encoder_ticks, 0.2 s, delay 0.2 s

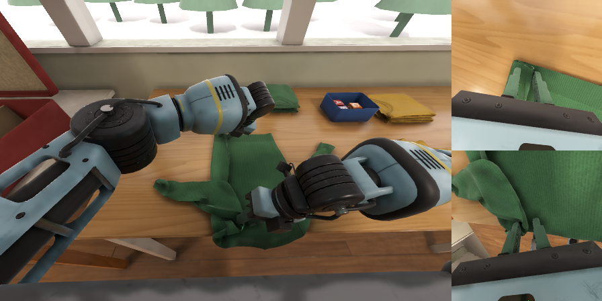R joints 109 45 -87 141 -104 64 -83, 326 -57 30, 0 50 -87, -1 -87 -50, 24. L joints 121 -10 -99 53 67 -96 64, 629 -10 28, 31 39 -87, 7 -92 -39, 24. Torso joints 325. Base. Head -1 50. Camera 217 -2 422, 65 -2 -76, -2 -100 0
3289,2565,1055,3657,861,2771,1101,24,3428,1937,926,2656,2811,960,2774,24,325,0,0,2048,2033,2613

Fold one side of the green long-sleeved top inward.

3355,2569,1092,3666,958,2834,1106,30,3466,1970,973,2697,2877,949,2766,28,326,0,0,2048,2033,2613
